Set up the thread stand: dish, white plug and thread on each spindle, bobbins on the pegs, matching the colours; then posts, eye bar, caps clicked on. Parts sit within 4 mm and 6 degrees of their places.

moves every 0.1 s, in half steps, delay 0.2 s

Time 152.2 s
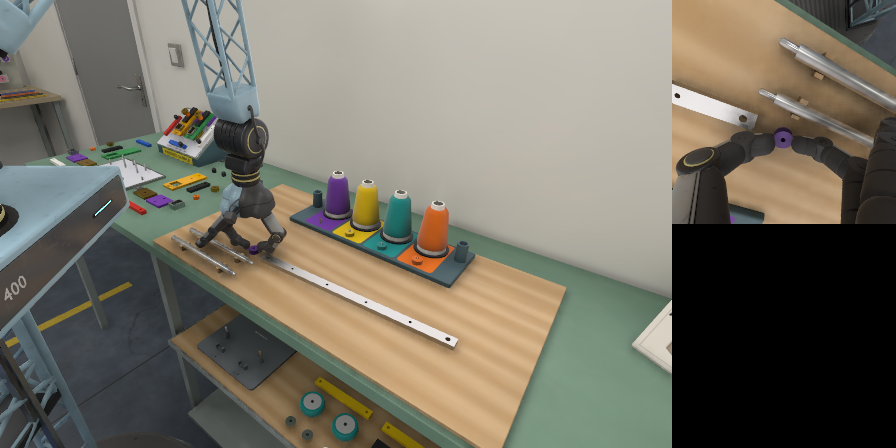C529 R453625444499600503403498526019t500477658i530621660m500519659r470624658e439444414

Rr500494504
Rt500502499i500499500r500494504
Ri500499501r500494504
hold
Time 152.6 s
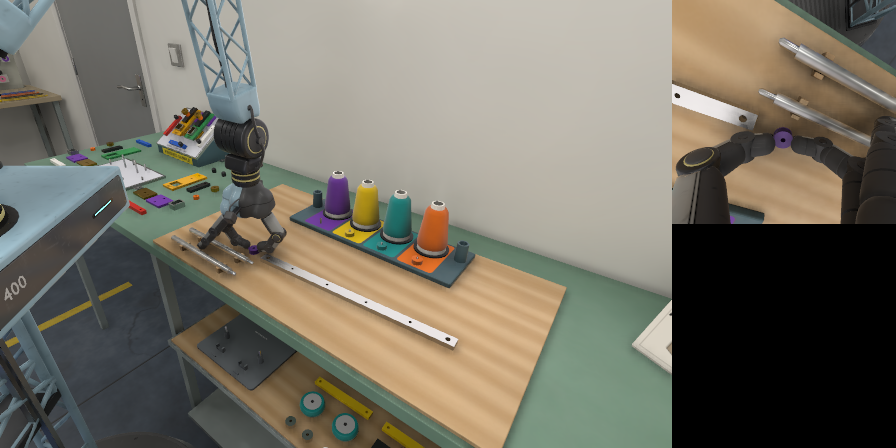C529 R453625444499600503403498526018t500477658i530618663m500519659r470615664e439444414

R500498500i500497502
R503492501i500499501
R514478510
R531466523
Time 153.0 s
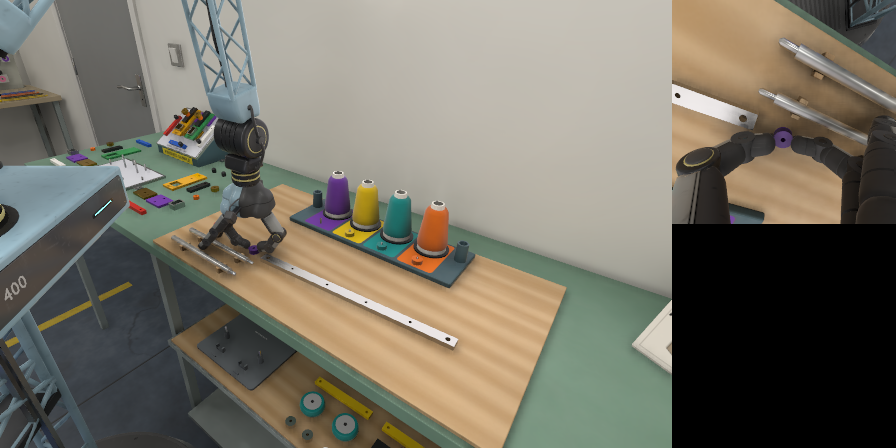C529 R453625444499600503403498526018t500477657i530614666m500518660r470611667e439444414

R554466542t500502500m500498499r500499501e504492483
R571474555e516506492
R581480563e525516499
R584484563m500497499e528522504
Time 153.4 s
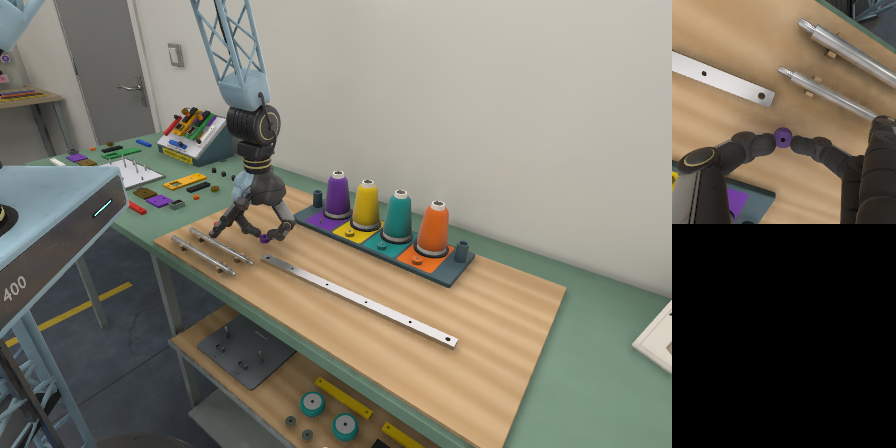C529 R461619450499600504403498526017t500478658i530616664m500518660r470611667e439442411

R583484562e529524505
R581486563502498499500e529528508
R579488559e528528511
R571494555e527532514
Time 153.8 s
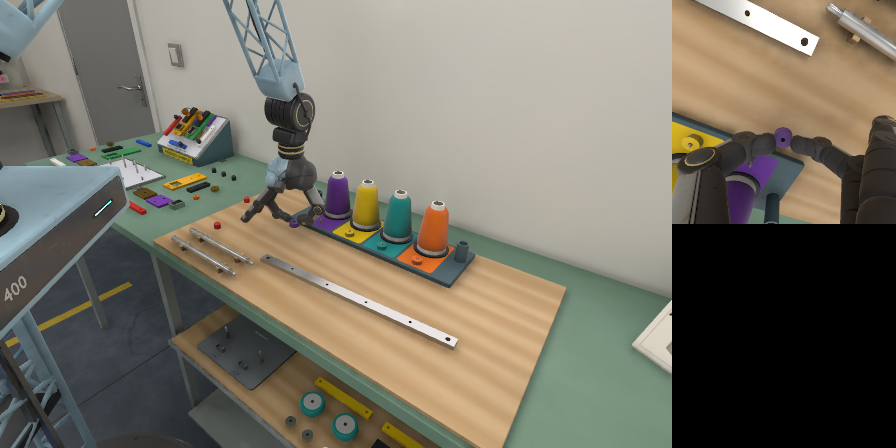C529 R478615463499600503403498525016t500478658i530616664m500518660r470610668e445446411

R552502543e523528514
R533510527e517524513
R514508510e509514506
R504504502e501504502
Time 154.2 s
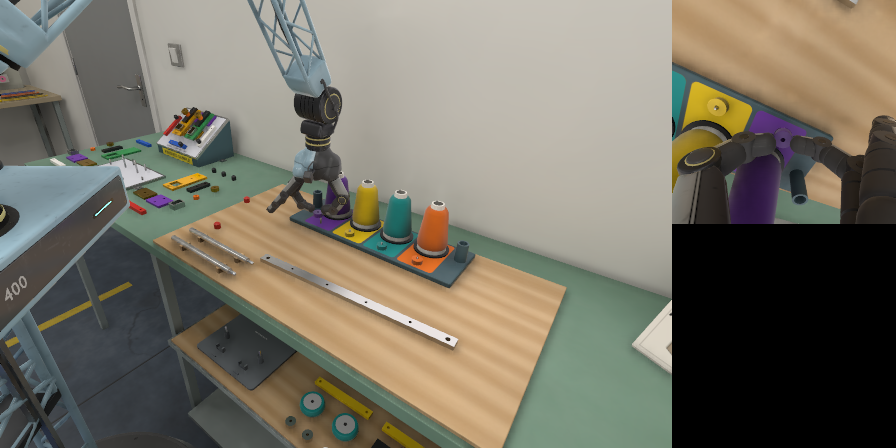C529 R491615473499600503403498525016t500478658i530616664m500518660r470610668e451452414

Re498500501
hold
hold
R499506498501498497500
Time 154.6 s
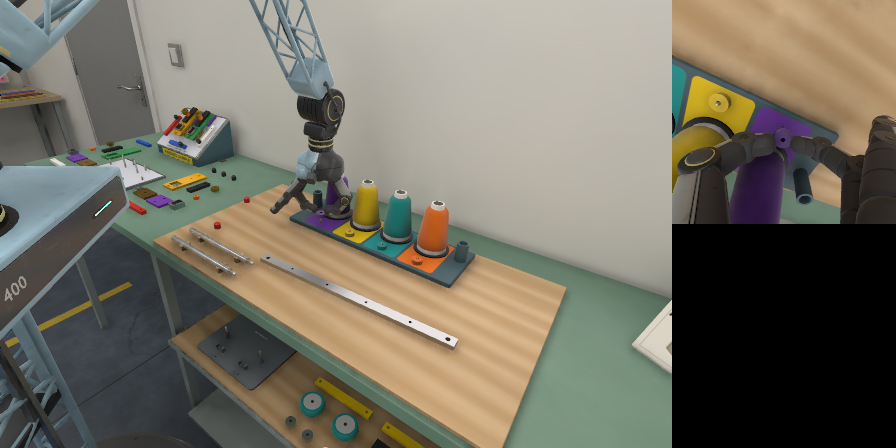C529 R492616474499600504403498525016t500478658i530616664m500518660r470610668e452454415

R499512498
R499516498499500498500
R500516500m500498499
R500516500t500501500m500499500
R499516498t500499500m500501500
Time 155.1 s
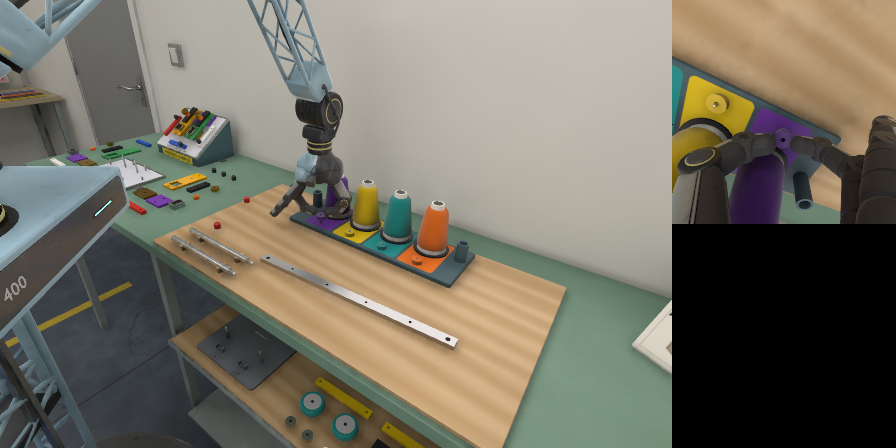C529 R492618473500600504403499524016t500478658i530616664m500518660r470610668e452455416

R501510497
Rt500498500m500502500
Rt500496500i500504497m500505500r500507495
Ri500506495m500505500r500510492
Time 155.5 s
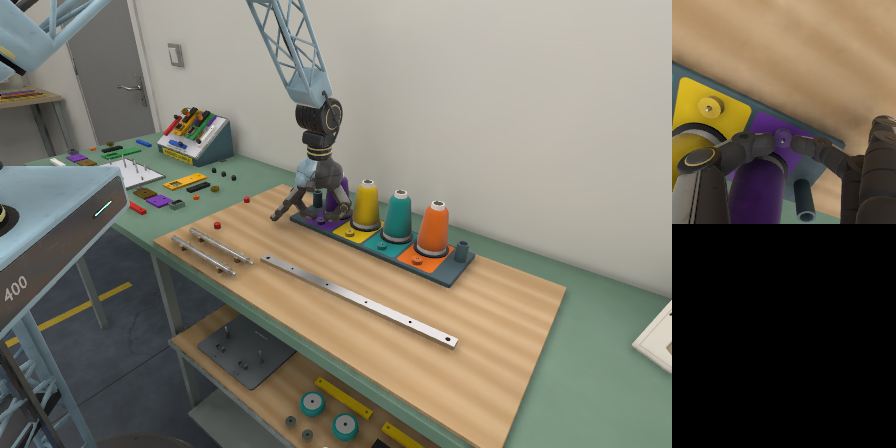C529 R492621473500600503403499524017t500478658i530616664m500518660r470610668e453457417

Rm500504500r500511492
Ri500505495r500508494
Ri500504497r500505496
Ri500504497
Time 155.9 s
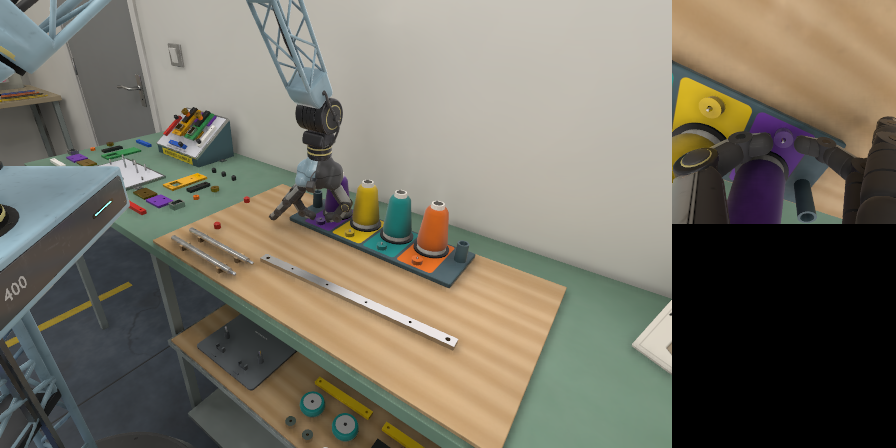C529 R492621473500600503403499524025t500474658i530621661m500523660r470619661e453457417

R500494500
R500472500r500501499
R500444500
R499418498
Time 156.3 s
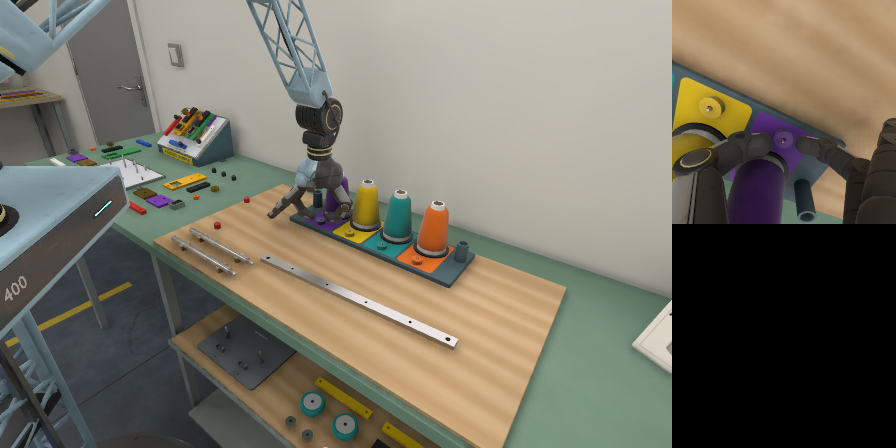C529 R492620473500600503403499524027t500474658i530625657m500524660r470623658e452457417

R499404498r500502498e463444467
R500402500
R498406501
R500426500r500503497
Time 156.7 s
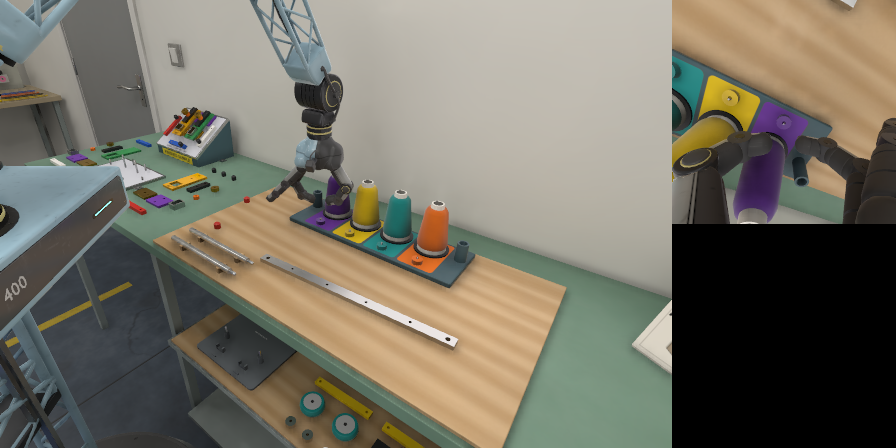C529 R493606473501600504403500524027t500474658i530624658m500524660r470623659e447448411

R500448500
R500476500
R502492499
hold
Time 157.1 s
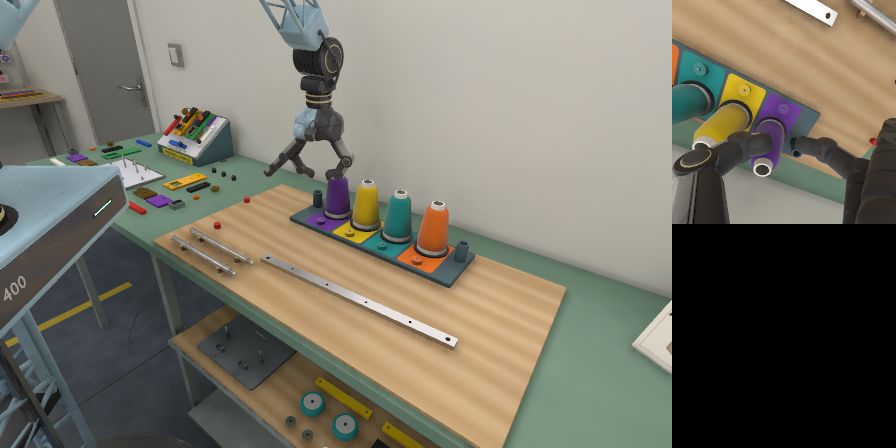C529 R492590473501600504403500524027t500474658i530624658m500524660r470623659e441440405

hold
hold
Rt500493508i500496503m500508507r500498501
Rt500473519i500485511m500528518r500490508
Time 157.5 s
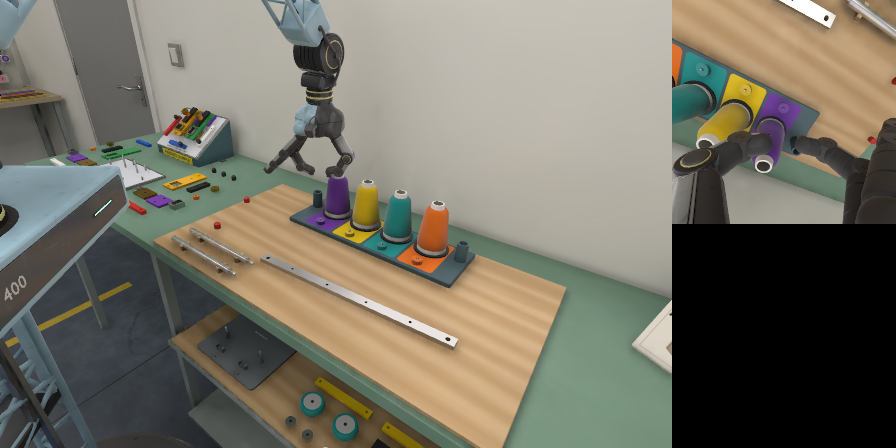C529 R492589473500600503403500524027t500474658i530624658m500524660r470623659e441439405

Rt500452520i500480514m500551519r500479514
Rt500444510i500476513m500555509r500475514
Rt500463501
Rt500477496m500517497
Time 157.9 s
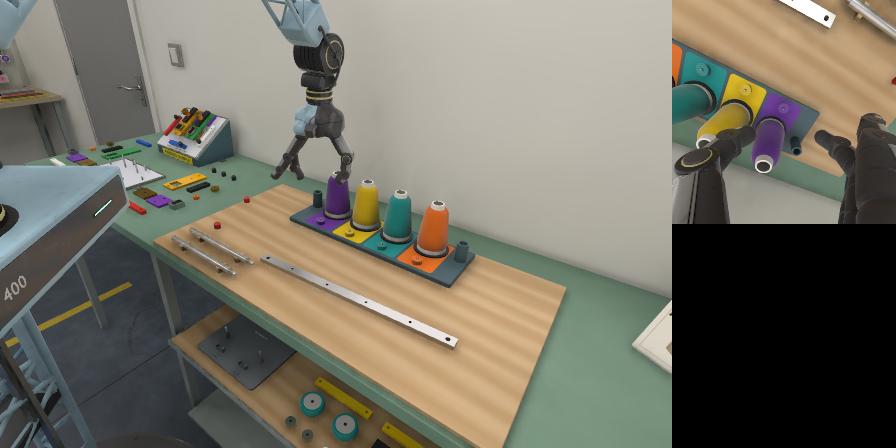C529 R492589473500600503403500524101t500440679i530603674m500564681r470604673e441439405

Ri500498500r500498500
Rt500495498i500499500
R496500498500498500500t500500499i500498500m500499500r500498500
R480500487500490500500t500505499i500495500m500495500r500495500
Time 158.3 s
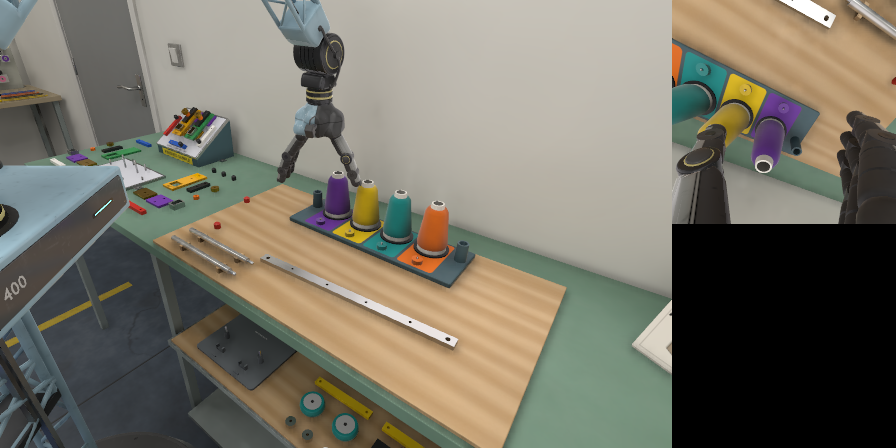C529 R492589473500600503403500524153t500408677i530591678m500589678r470591678e441439405

R460502473500478500500t500508500i500492500m500492500r500492500
R435510456500466500500t500509500i500490500m500490500r500490500
R416522444500458500500t500510500i500490500m500490500r500490500
R408532439498452501500t500509499i500490499m500490499r500490499e477476479
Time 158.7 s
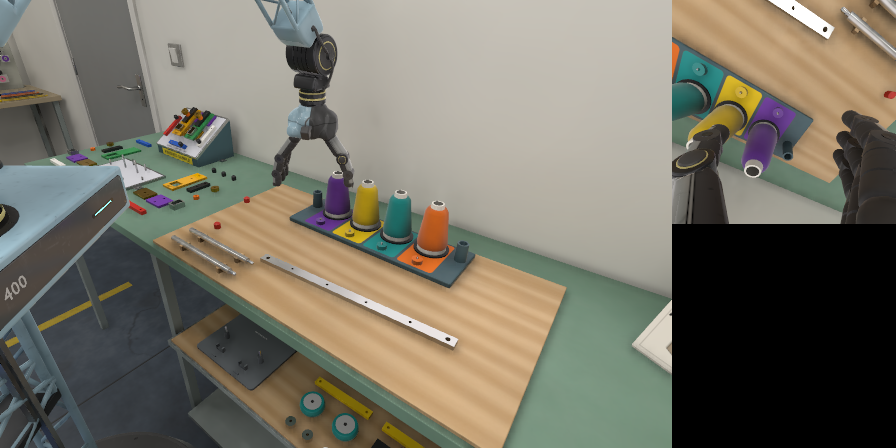C529 R487589470500600503401500514145t500415676i530583678m500582679r470583679e440438403

R408536439498452501500t500507499i500490499m500490499r500490499e481482484
R408536439498452501500t500506500i500490500m500490500r500490500
R410536438498454501500t500506500i500490500m500490500r500490500
R410536438498454501500t500508500i500489500m500489500r500489500
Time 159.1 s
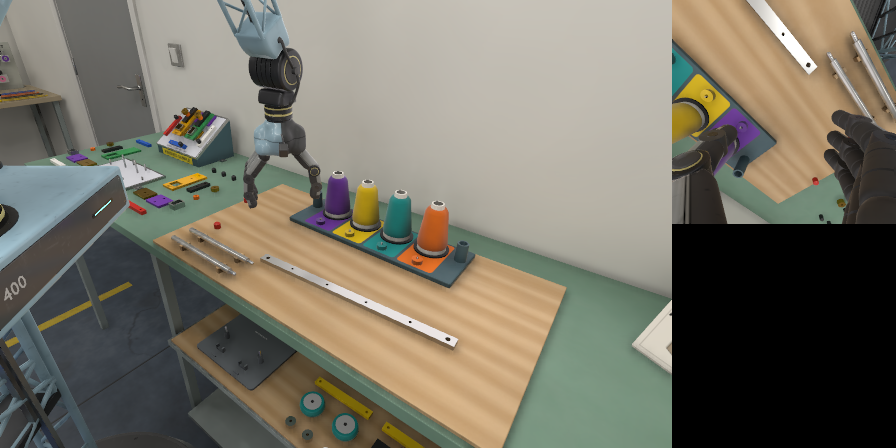C529 R468596458499600503402500481121t500425676i530570678m500569678r470570678e436433398

R407538440498454501500t500509500i500489500m500489500r500489500
R409540441497452499500t500509499i500489500m500489500r500489500
R411540440497454499500t500509499i500489500m500489500r500489500
R413540443498456501500t500509500i500488500m500488500r500489500
